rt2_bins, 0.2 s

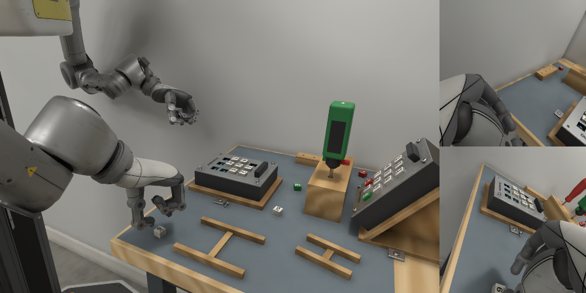R 328 -286 916, 7 5 -100, 86 51 9, 10, tips 17 32 123, 18 70 124, 7 47 80, -11 43 71. L 395 80 980, 21 -69 -69, -92 -38 9, 3, tips 17 -36 122, 18 -65 124, 7 -47 81, -11 -44 71. Base. Camera 361 -742 1230, 15 92 -36, 99 -16 1

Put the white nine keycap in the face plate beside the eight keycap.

0 127 128 120 128 128 128 229 128 128 128 128 128 128 128 128 128 128 128 128 128 128 128 128 128 128 246 128 128 128 128 128 128 128 128 128 128 128 128 128 128 128
